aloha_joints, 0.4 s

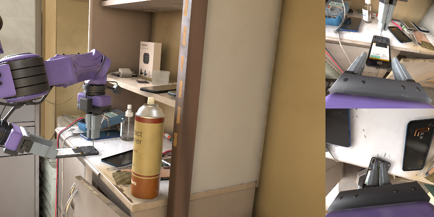R joints 100 -6 81 45 -40 -110 -122, 587 52 54, 0 0 -100, 47 -88 0, 7. L joints 130 6 42 136 4 95 118, 459 54 17, 91 -5 -41, -5 -100 0, 72. Torso joints 483. Camera 237 -937 350, 50 84 -19, 86 -50 7
[2.261, 0.099, 0.740, 2.379, 0.078, 1.658, 2.056, 0.77, 1.751, -0.105, 1.410, 0.786, -0.701, -1.914, -2.137, 0.07, 0.483]

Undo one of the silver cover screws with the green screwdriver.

[2.260, 0.097, 0.739, 2.378, 0.077, 1.659, 2.056, 0.74, 1.836, -0.135, 1.223, 0.772, -0.542, -1.819, -1.092, 0.00, 0.484]
